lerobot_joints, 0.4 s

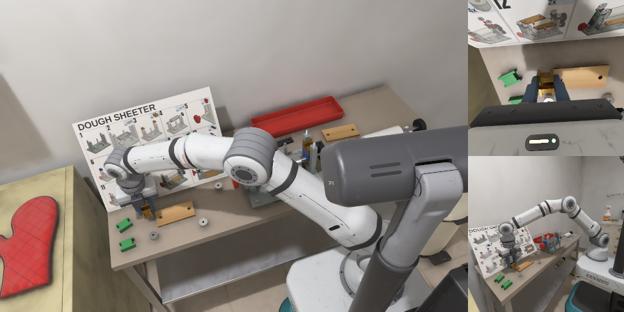R joints -56 45 69 0 66 55, 436 548 808, 1 0 -100, 1 -100 0, 27. Torso joints 319. Base. Camera -227 367 1697, 65 -11 -75, -28 -95 -10
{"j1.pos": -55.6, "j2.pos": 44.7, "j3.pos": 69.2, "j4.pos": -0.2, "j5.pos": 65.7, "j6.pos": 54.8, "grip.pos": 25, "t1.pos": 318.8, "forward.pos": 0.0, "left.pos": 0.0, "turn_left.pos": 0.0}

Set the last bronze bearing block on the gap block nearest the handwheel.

{"j1.pos": -51.8, "j2.pos": 32.8, "j3.pos": 80.1, "j4.pos": -0.2, "j5.pos": 66.7, "j6.pos": 51.0, "grip.pos": 0, "t1.pos": 318.8, "forward.pos": 0.0, "left.pos": 0.0, "turn_left.pos": 0.0}
